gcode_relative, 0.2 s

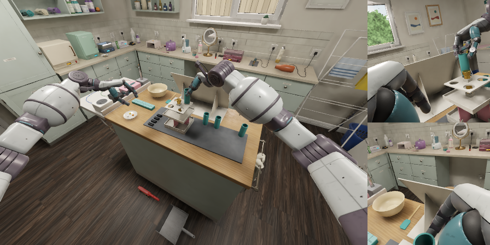R 816 -28 258, 13 60 -79, 98 -22 0, 16, tips 21 33 153, 23 82 155, 8 55 79. L 802 310 213, -4 -56 -83, -60 68 -43, 27, tips 21 -25 153, 23 -91 155, 8 -54 93. Base. Head 0 43. Camera 132 0 648, 73 0 -68, 0 -100 0

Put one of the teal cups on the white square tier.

T1 G91 G1 X-0.2 Y0.2 Z-3.3 A0.2 B-0.4 C0.0 S0.3
